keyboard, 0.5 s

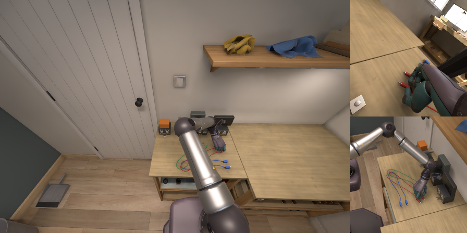R 339 792 493, 13 99 7, 45 0 -89, 5, tips 18 32 107, 18 61 108, 6 43 74, -10 40 66, -21 39 60. Base. Camera 801, 0 69 73, 100 0 0

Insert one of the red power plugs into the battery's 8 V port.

> a2 f8 w3
